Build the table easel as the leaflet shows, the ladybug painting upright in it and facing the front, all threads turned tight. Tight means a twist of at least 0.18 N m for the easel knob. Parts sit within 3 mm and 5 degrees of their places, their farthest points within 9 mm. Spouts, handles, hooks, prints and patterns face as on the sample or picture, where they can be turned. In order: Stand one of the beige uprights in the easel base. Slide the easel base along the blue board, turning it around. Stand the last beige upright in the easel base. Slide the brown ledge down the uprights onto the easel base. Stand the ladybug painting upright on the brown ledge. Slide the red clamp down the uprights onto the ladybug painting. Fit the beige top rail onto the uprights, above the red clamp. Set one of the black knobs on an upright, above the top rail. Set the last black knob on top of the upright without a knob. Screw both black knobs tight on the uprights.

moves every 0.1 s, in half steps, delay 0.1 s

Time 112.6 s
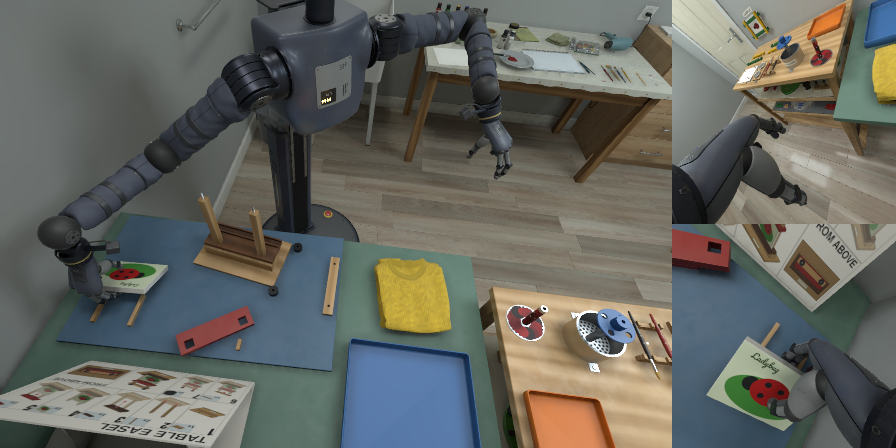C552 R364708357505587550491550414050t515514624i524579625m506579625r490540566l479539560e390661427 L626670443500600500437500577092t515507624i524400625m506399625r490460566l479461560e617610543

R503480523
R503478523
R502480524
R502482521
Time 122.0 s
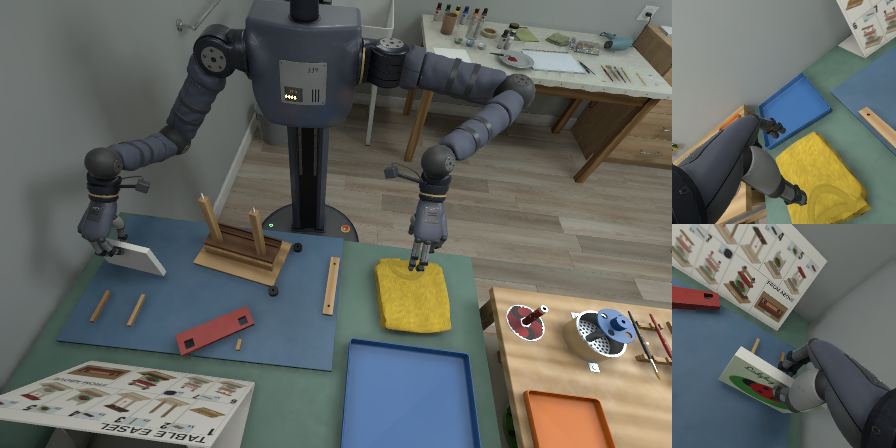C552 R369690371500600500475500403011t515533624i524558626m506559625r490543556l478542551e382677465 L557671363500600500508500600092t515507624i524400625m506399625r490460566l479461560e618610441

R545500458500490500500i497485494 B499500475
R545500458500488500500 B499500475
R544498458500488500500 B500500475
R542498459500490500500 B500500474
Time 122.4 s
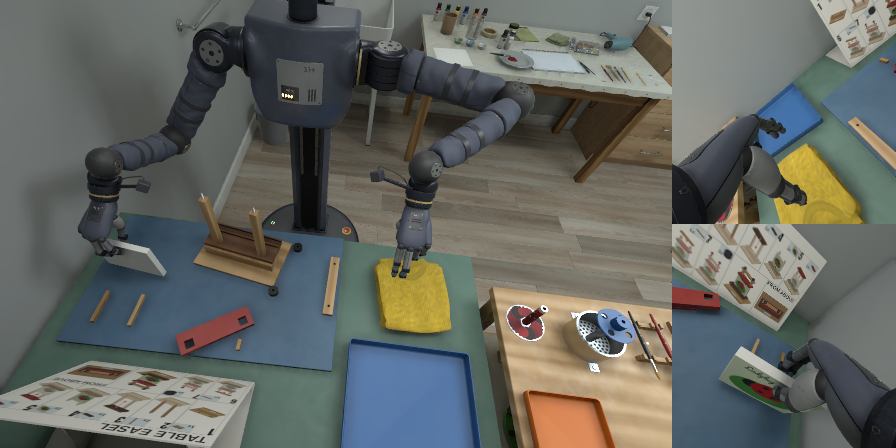C552 R370690371500600500476500403011t515533624i523558626m506559625r490543556l478542551e382677465 L547671358500600500515500599092t515507624i524400625m506399625r490460566l479461560e614610431

R542500459499492498500 B499500474
R544500460499490498500 B498500475
R544498460498490501500 B499500476
R542498459498490501500 B499500476
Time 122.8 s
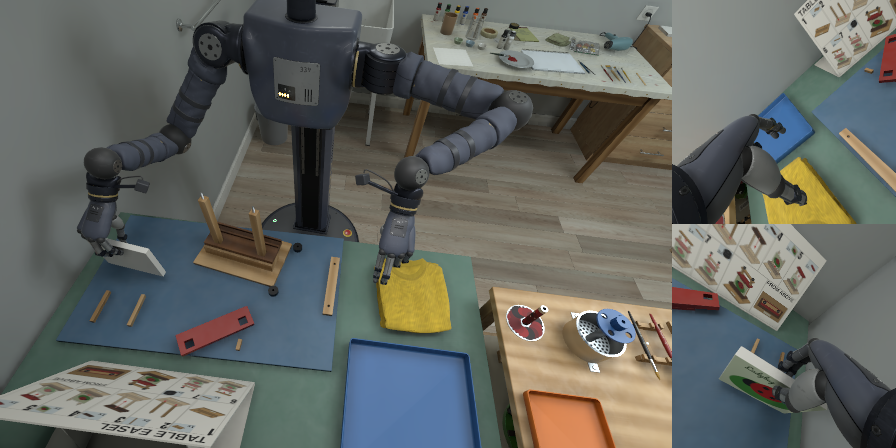C552 R369690371500600500475500403011t515533624i523558626m506559625r490543556l478542551e383677465 L536671354500600500523500597092t515507624i524400625m506399625r490460566l479461560e609610422

R542500459500490500500 L502500499 B499500476
R542500459500490500500 B499500476
R541498462500490500500 B499500476
R539498463500490500500 L501498502 B499500476
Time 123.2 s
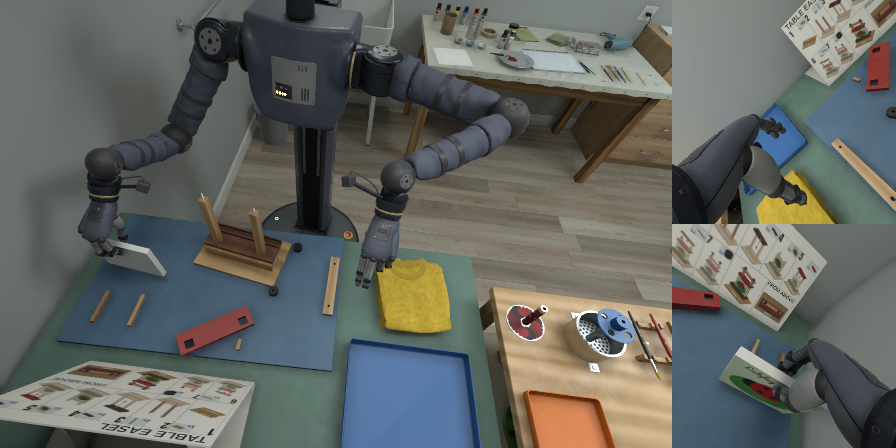C552 R370690370500600500476500403011t515533624i523558626m506559625r490543556l478542551e384676465 L527671351500600500530500595092t515507624i524400625m506399625r490460566l479461560e604610414

R541498462500490500500 B499500477
R540498460498492501500 L503500501 B500500477
R540500460497492499500 B499500478
R539500463499490498500 L503500501 B499500478
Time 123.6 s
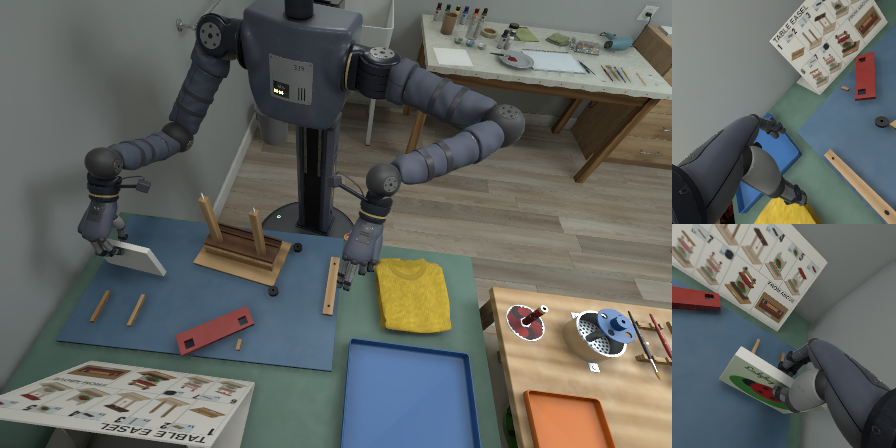C552 R370689370499600500476500403011t515533624i523558626m506559625r490543556l478542551e385675465 L517670349500600500536500593092t515507624i524400625m506399625r490460566l479461560e599610406

R538498466500490500500 B499500479
R537498467500492500500 B500500479
R536500465500492500500 L503500501 B499500479
R536500465500492500500 L503502501500498500500 B499500479
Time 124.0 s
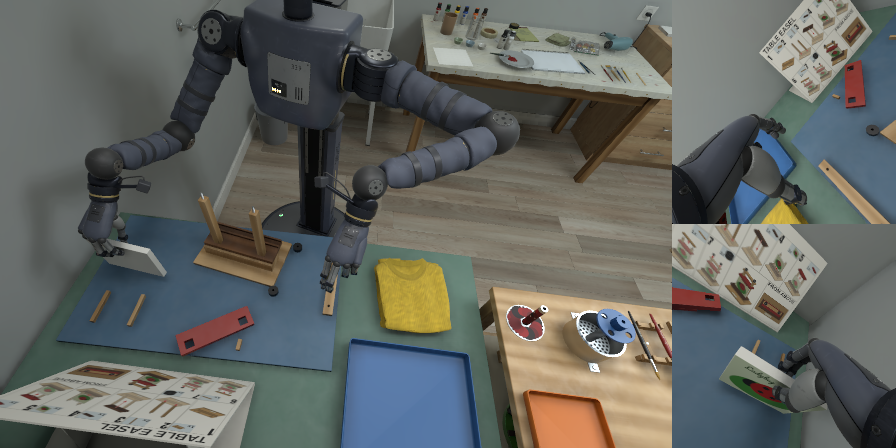C552 R370689370500600500476500403011t515533624i523558626m506559625r490543556l478542551e386674465 L508670348500600500542500591092t515507624i524400625m506399625r490460566l479461560e594610400

R535498468500492500500 L503500501 B499500480
R535498468500492500500 B499500481
R535498468498492501500 L503500501 B499500482
R535498468500492500500 L504500500 B500500482
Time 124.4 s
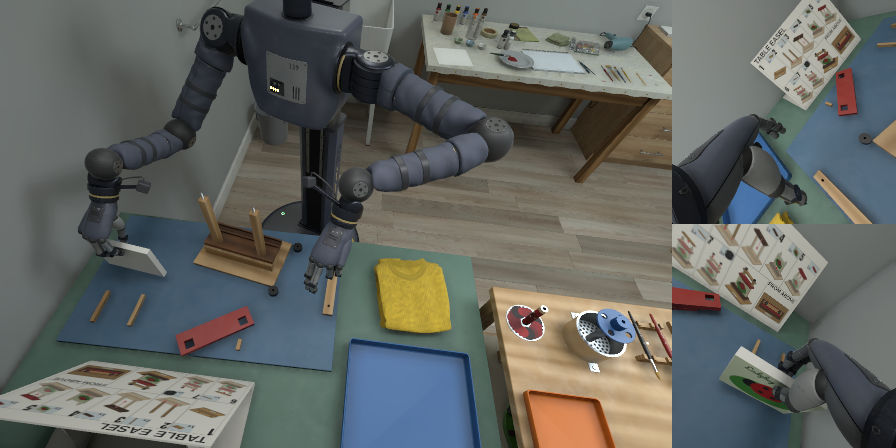C552 R370689370500600500476500403011t515533624i523558626m506559625r490543556l478542551e388672465 L500670347500600500547500588092t515507624i524400625m506399625r490460566l479461560e588610394

R531498470500492500500 B500500482
R530500470500492500500 B499500483
R530500472500494500500 L501500502 B499500483
R530496472498494501500 L504498503 B499500484
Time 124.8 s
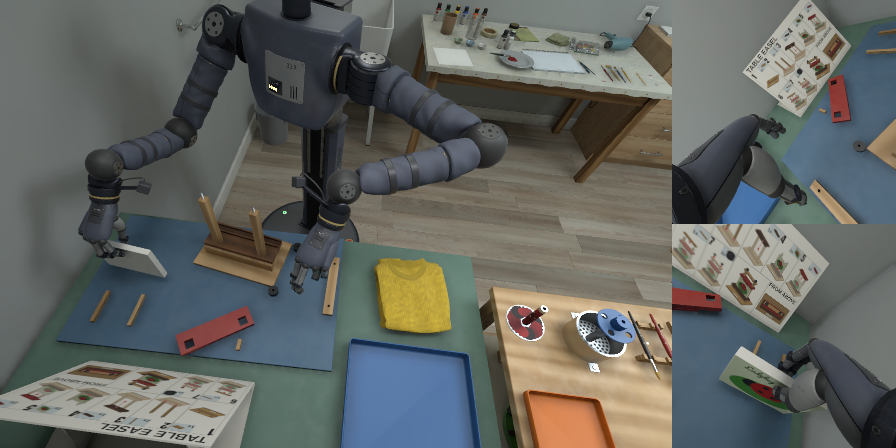C552 R371690369500600500477500403011t515533624i523558626m506559625r490543556l478542551e389671465 L492671347500600500552500585092t515507624i524400625m506399625r490460566l479461560e582610388

R530498475498494501500 B500500485
R527500474500494500500 L504500500500498500500 B500500485
R525500475500494500500 B499500486
R525500475500494500500 L503500501 B499500486
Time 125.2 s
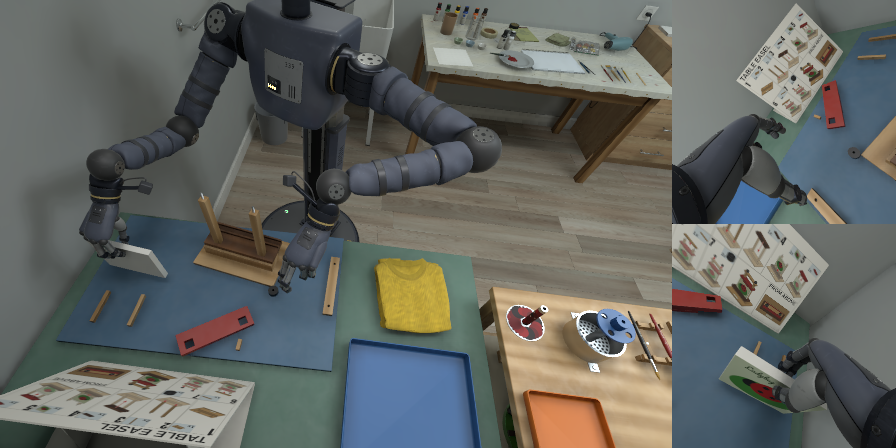C552 R371689369499600500476500403011t515533624i523558626m506559625r490543556l478542551e390670465 L487670347500600500555500584092t515507624i524400625m506399625r490460566l479461560e579610386

R527498479499494498500 B500500487
R523496479499494498500 L504500503 B500500488
R523500479500494500500 L504500498 B499500489
R521500480500494500500 L504500500 B499500489
